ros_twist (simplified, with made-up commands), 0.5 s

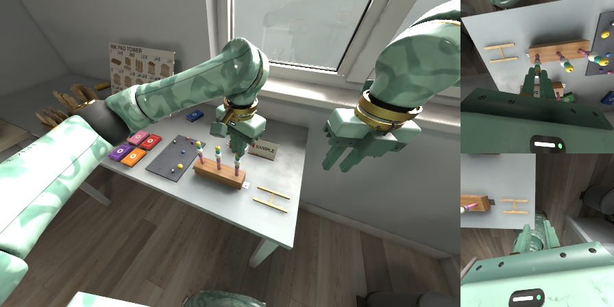R 439 -188 213, 0 1 -100, 0 -100 -1, 26. L 495 30 166, 1 0 -100, 58 81 0, 12. Base. Camera 205 11 476, 66 9 -74, 14 -99 0

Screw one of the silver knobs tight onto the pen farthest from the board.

right_twist: {linear: {x: 0.000, y: 0.000, z: 0.000}, angular: {x: 0.00, y: 0.00, z: 0.00}}
right_gripper: {position: 0.026}
left_twist: {linear: {x: 0.000, y: 0.000, z: 0.002}, angular: {x: 0.00, y: 0.01, z: -0.79}}
left_gripper: {position: 0.008}
cmd_vel: {linear: {x: 0.000, y: 0.000}, angular: {z: 0.000}}
